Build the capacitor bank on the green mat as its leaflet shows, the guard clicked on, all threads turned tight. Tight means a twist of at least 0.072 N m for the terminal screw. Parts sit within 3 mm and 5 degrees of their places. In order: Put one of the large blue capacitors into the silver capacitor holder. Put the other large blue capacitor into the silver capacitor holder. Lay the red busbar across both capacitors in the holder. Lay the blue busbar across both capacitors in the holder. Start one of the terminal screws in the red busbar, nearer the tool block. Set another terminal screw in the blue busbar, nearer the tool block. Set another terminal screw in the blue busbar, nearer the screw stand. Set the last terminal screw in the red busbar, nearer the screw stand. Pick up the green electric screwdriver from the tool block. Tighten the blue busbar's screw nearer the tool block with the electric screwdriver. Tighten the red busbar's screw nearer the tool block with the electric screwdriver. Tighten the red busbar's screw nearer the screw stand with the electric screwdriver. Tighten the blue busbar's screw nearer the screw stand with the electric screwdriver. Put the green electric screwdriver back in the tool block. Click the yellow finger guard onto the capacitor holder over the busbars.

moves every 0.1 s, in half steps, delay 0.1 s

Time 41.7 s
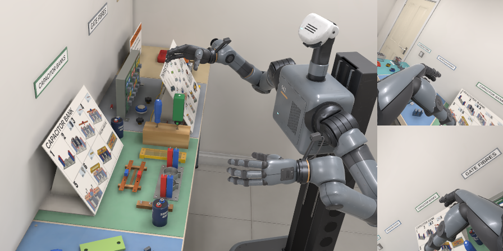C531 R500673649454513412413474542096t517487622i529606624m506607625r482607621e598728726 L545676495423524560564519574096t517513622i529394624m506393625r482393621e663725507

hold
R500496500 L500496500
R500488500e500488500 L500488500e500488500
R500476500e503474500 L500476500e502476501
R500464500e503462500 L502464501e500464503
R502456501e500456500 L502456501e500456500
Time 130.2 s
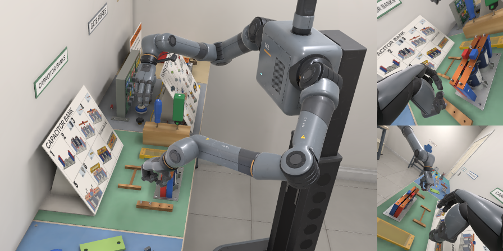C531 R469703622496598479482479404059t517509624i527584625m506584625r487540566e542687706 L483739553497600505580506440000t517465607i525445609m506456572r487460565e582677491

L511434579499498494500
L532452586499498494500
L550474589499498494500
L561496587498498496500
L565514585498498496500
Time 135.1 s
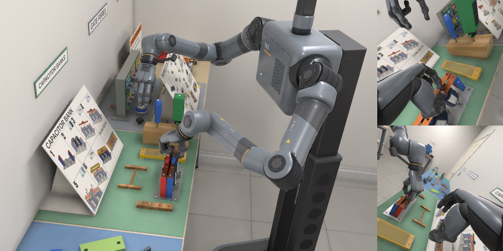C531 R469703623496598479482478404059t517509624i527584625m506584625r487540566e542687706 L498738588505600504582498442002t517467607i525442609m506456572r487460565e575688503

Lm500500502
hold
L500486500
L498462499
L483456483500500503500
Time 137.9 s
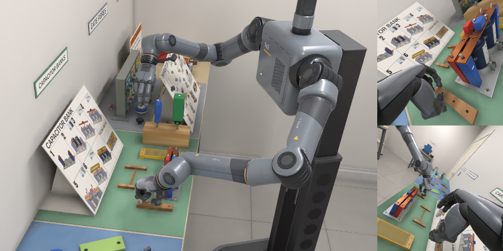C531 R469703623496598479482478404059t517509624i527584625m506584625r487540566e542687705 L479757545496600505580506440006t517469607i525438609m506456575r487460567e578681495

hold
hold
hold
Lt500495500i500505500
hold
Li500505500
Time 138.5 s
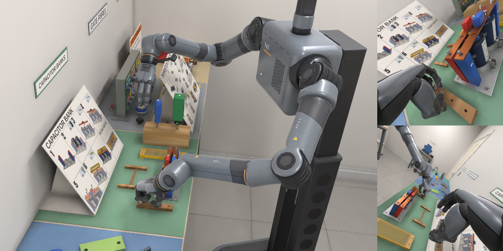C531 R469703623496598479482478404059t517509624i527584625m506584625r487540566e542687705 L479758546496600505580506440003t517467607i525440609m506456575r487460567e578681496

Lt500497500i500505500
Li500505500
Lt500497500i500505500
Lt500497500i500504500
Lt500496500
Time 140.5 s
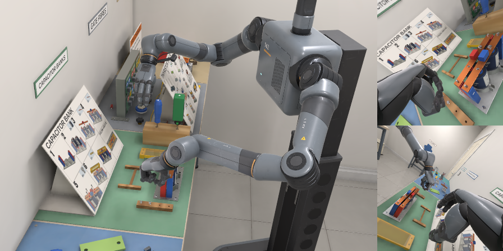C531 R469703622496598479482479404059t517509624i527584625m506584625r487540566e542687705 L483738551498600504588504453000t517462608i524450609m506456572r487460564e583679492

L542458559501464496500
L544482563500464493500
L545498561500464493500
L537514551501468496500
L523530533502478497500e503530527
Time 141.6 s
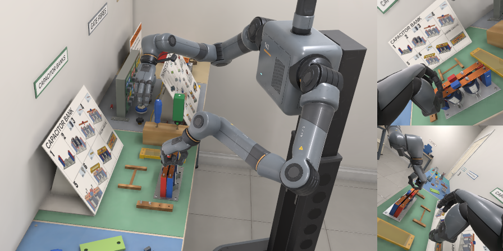C531 R469703622496598479482479404059t517509624i527584625m506584625r487540566e542687705 L497734569502600506600498493000t517462608i524450609m506456572r487460564e587692501

hold
hold
L488494482500510500500t500500499i500500499
L474490464499520502500t500503500i500495500m500500501r500500501
L463492452499530504500t500506500i501490500m500500502r500500503
L461502448499534504500t500507501i501490501m500500503
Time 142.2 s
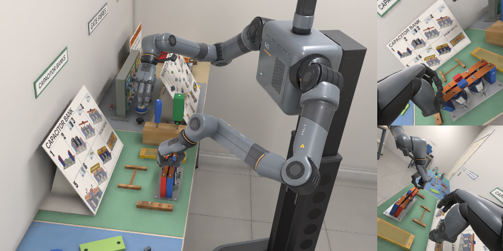C531 R469703623496598479482478404059t517509624i527584625m506584625r487540566e542687705 L493733564502600505598499483000t517463607i524447608m506456573r487460564e586689499

L459520447499536504500t500505500
L461544448501536506500t500503500i500497500
L466564451501534506500
L466576454501532506500
L472572460500528503500
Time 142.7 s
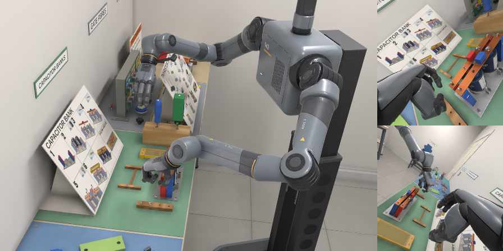C531 R469703623496598479482478404059t517509624i527584625m506584625r487540566e542687705 L484742552498600504589503454005t517469608i525439609m506456575r487460567e583680493

L478558469500522503500
L489532485500512503500
hold
hold
L501498498
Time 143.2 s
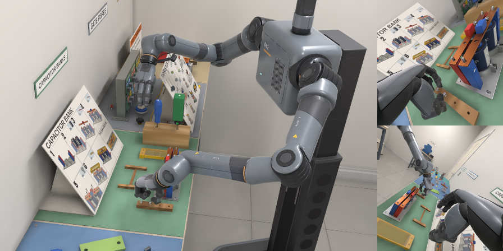C531 R469703623496598479482479404059t517509624i527584625m506584625r487540566e542687705 L479755546497600505580506440005t517469608i525438609m506456575r487460567e577678494

hold
hold
hold
hold
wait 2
L501508498
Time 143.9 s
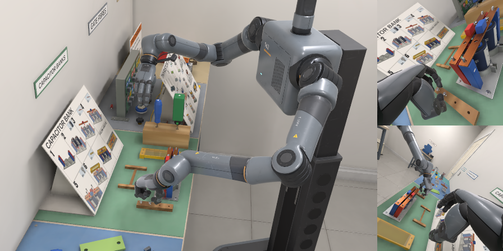C531 R469703623496598479482478404059t517509624i527584625m506584625r487540566e542687705 L479755546497600505580506441005t517469608i525438609m506456575r487460567e577678494

L501518498499502502500
L501520498
L500514500
L502508501
hold
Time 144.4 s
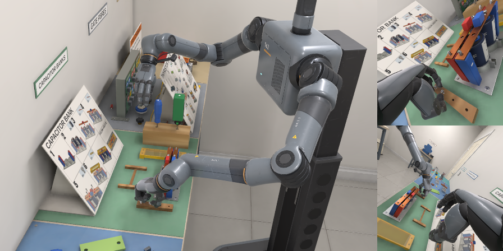C531 R469703623496598479482478404059t517509624i527584625m506584625r487540566e542687705 L479758545496600505580506440005t517469608i525438609m506456575r487460567e577680495

hold
L500500500
Lt500496500i500503500
Lt500493500i500505500
Lt500494500
Lt500496500i500505500
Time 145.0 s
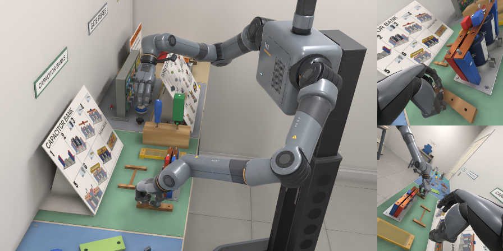C531 R469703623496598479482478404059t517509624i527584625m506584625r487540566e542687705 L479759545496600505580506440000t517465608i525442609m506456575r487460567e577680495

Lt500498500i500505500
Lt500498500i500505500
Lt500497500i500504500
Lt500501500i500501500
Lt500499499i500501499m500500499r500500499
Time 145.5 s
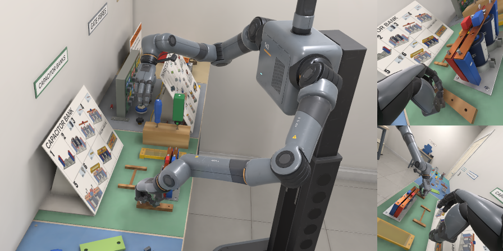C531 R469703623496598479482478404059t517509624i527584625m506584625r487540566e542687705 L479758545496600505580506440000t517462608i524447609m506456575r487460567e577680495

Lm500500498r500500498
Lt500498499i500501499m500500497
Li500501500
Lr500500499
L500498500
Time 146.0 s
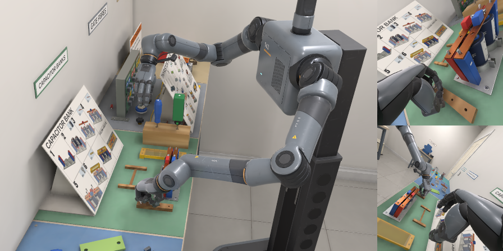C531 R469703623496598479482478404059t517509624i527584625m506584625r487540566e542687705 L479759545496600505580506440000t517462608i524448608m506456572r487460565e577680495

L500494500
L500490500
L500486500
L500472503502498501500
L504454505501494498500
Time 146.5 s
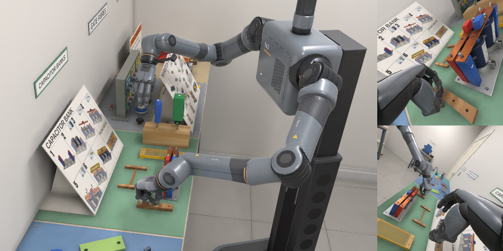C531 R469703623496598479482478404059t517509624i527584625m506584625r487540566e542687705 L479756545496600505580506440000t517461607i524448609m506456572r487460564e577679495

L512430514500486497500
L520414527500480497500
L529412538501472496500
L534420546501468496500e518502495
L540444555499464494500e513516506
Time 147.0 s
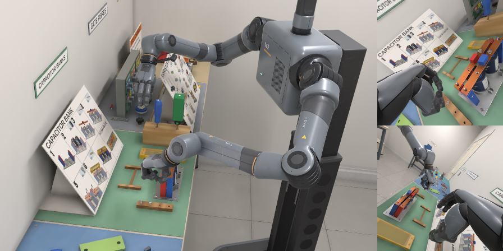C531 R469703623496598479482478404059t517509624i527584625m506584625r487540566e542687705 L484736552498600505589504456000t517461607i524449609m506456572r487460564e583677491

L543472560500462493500
L545490564502462494500
L543504560501466496500
L532522545501474496500
L517534524501482496500
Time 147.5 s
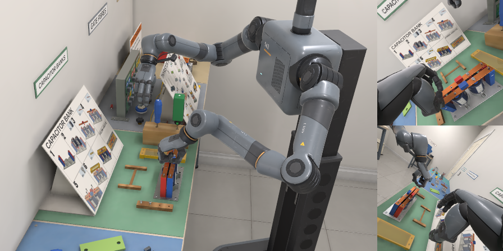C531 R469703623496598479482478404059t517509624i527584625m506584625r487540566e542687705 L496730567501600505599499487000t517461607i524449609m506456572r487460564e585686497

L507526507
L503510502500498500500
L500502500
hold
hold
hold
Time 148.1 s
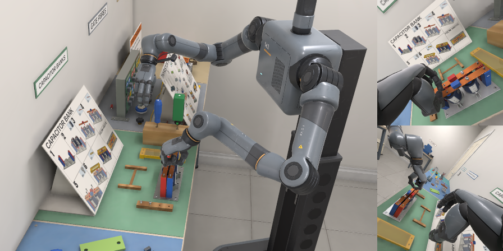C531 R469703622496598479482479404059t517509624i527584625m506584625r487540566e542687705 L497734569503600506600498493000t517461607i524449609m506456572r487460564e586690500

hold
L487494484500512500500
L474490464500522503500t500501500i500498500
L466492451499528504500t501505500i501493500m500500502r500500502
L461500448499534504500t500508500i501490500m500500503
L459520447499536504500r500500502
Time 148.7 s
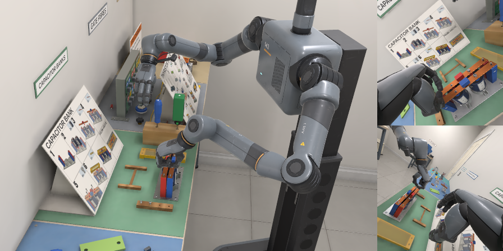C531 R469703623496598479482478404059t517509624i527584625m506584625r487540566e542687705 L493733563501600505598500479000t517463607i525446609m506456572r487460565e585685496

L461544448501534506500t500504500
L464566450501534506500
L466576454501534506500
L471572462501528506500
L476556471499522504500
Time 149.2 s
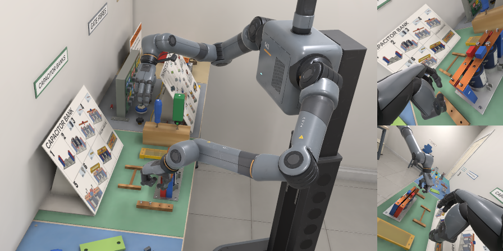C531 R469703623496598479482478404059t517509624i527584625m506584625r487540566e542687705 L482747550498600505586504449005t517469607i525438609m506456575r487460566e580678493

L489530485499512502500e479490502
L497510493
L503500500
hold
hold
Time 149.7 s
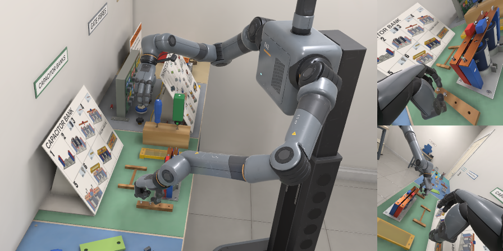C531 R469703623496598479482478404059t517509624i527584625m506584625r487540566e542687705 L479755546497600505580506440005t517469607i525438609m506456575r487460566e576676493

hold
hold
L502510501
L503518500
L503520500
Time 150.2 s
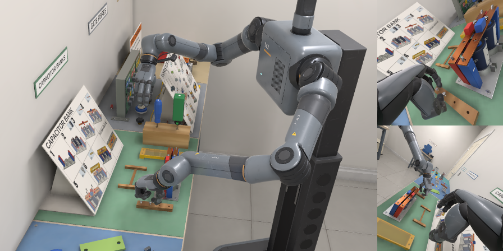C531 R469703623496598479482478404059t517509624i527584625m506584625r487540566e542687705 L479755546497600505580506440005t517469607i525438609m506456575r487460566e576676494

L500516500
hold
L500502500
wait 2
Lt500494500i500505500
hold
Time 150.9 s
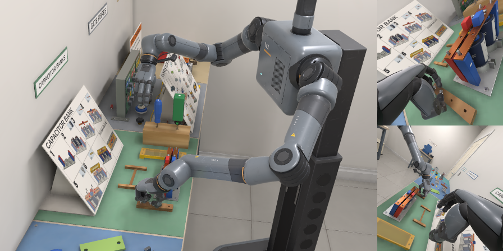C531 R469703623496598479482478404059t517509624i527584625m506584625r487540566e542687705 L479759546497600505580506440005t517469607i525438609m506456575r487460566e576678495

hold
Lt500497500i500505500
Lt500498500i500505500
Lt500498500i500505500
Lt500497500i500504500
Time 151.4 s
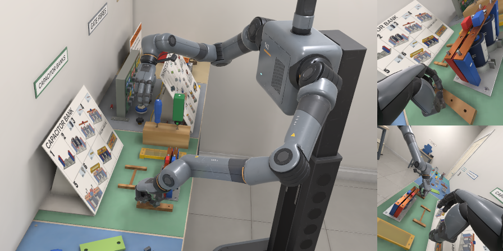C531 R469703623496598479482478404059t517509624i527584625m506584625r487540566e542687705 L479759546497600505580506440000t517463608i525445609m506456575r487460566e576678495

Lt500496500
Lt500500499i500501499m500500499
Lm500500498r500500499
Lr500500498
Lt500499500i500501500m500500498
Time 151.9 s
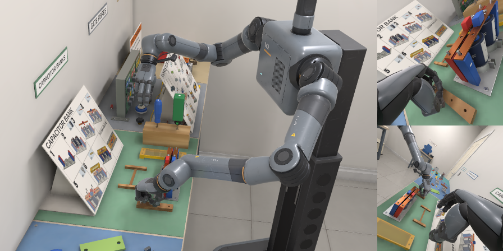C531 R469703623496598479482478404059t517509624i527584625m506584625r487540566e542687705 L479759546497600505580506440000t517462608i524448609m506456575r487460566e576678495

hold
Li500501500
hold
L500498500
L500494500
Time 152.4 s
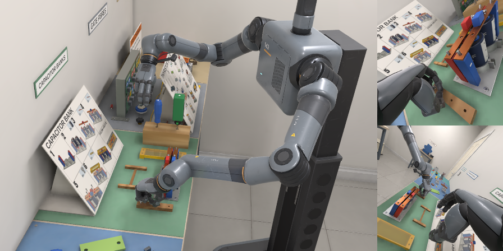C531 R469703623496598479482478404059t517509624i527584625m506584625r487540566e542687705 L479759546497600505580506440000t517462608i524449609m506456572r487460565e576678495

L500488500
L500484500
L500480500
L500482500
hold
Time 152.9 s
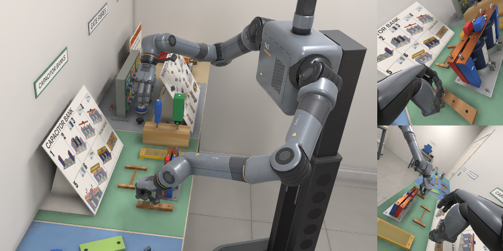C531 R469703623496598479482478404059t517509624i527584625m506584625r487540566e542687705 L479755546497600505580506440000t517462608i524449608m506456572r487460565e576676493

hold
hold
Li500499500
Lt500503500i500495501m500500501r500500501
Lt500507500i501490500m500500502r500500502
Lt500508500i501490500
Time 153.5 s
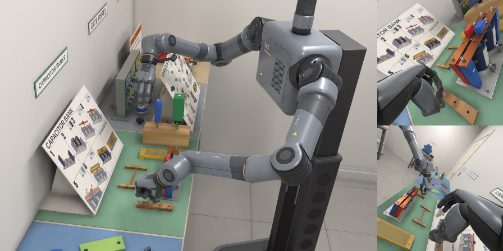C531 R469703623496598479482478404059t517509624i527584625m506584625r487540566e542687705 L479754546497600505580506440000t517463608i525446609m506456573r487460565e576676493

Lm500500502
hold
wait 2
L502502501
L502506501
L502506501
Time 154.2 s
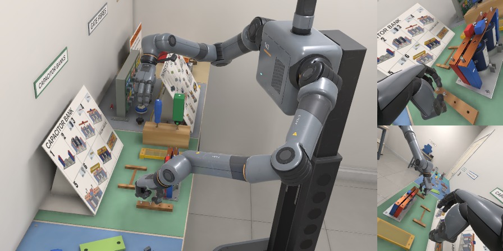C531 R469703623496598479482478404059t517509624i527584625m506584625r487540566e542687705 L479754546497600505580506440006t517470608i525438609m506456575r487460566e576676493

hold
hold
L500500500
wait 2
L500508500502502501500
L500516497
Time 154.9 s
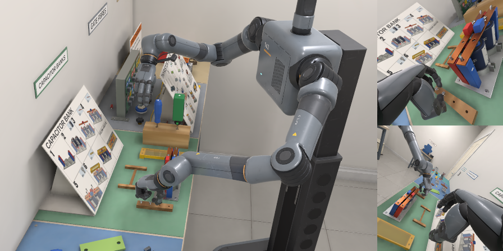C531 R469703623496598479482478404059t517509624i527584625m506584625r487540566e542687705 L479756546496600505580506440006t517470608i525438609m506456575r487460566e576677493

L500518497
L498516499
L500510500
hold
hold
